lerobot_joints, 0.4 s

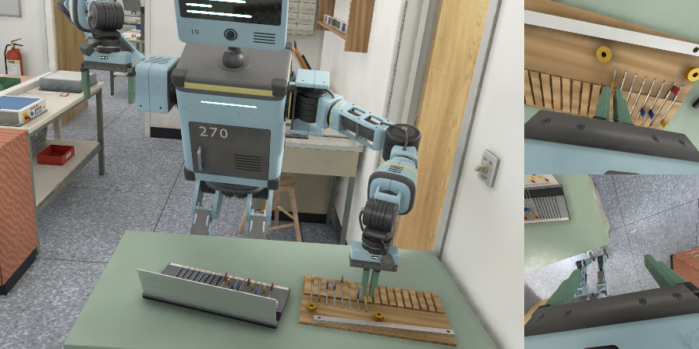R joints 19 134 33 117 137 -86 42, 365 -293 1171, 0 0 -100, 0 -100 0, 110. L joints 105 55 -97 75 -93 73 19, 555 436 794, 0 1 -100, -3 -100 -1, 8. Torso joints 409. Base. Camera 1640 227 1477, -93 -7 -35, -10 99 8
{"right_j1.pos": 18.7, "right_j2.pos": 133.6, "right_j3.pos": 32.7, "right_j4.pos": 117.0, "right_j5.pos": 137.3, "right_j6.pos": -86.1, "right_j7.pos": 41.5, "right_grip.pos": 100, "left_j1.pos": 104.9, "left_j2.pos": 55.5, "left_j3.pos": -96.7, "left_j4.pos": 75.5, "left_j5.pos": -92.9, "left_j6.pos": 73.0, "left_j7.pos": 19.3, "left_grip.pos": 7, "t1.pos": 408.9, "forward.pos": 0.0, "left.pos": 0.0, "turn_left.pos": 0.0}

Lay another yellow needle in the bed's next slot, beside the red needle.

{"right_j1.pos": 18.8, "right_j2.pos": 133.6, "right_j3.pos": 32.7, "right_j4.pos": 117.0, "right_j5.pos": 137.3, "right_j6.pos": -86.2, "right_j7.pos": 41.5, "right_grip.pos": 100, "left_j1.pos": 103.0, "left_j2.pos": 54.2, "left_j3.pos": -96.8, "left_j4.pos": 73.3, "left_j5.pos": -93.2, "left_j6.pos": 71.0, "left_j7.pos": 18.6, "left_grip.pos": 8, "t1.pos": 408.9, "forward.pos": 0.0, "left.pos": 0.0, "turn_left.pos": 0.0}
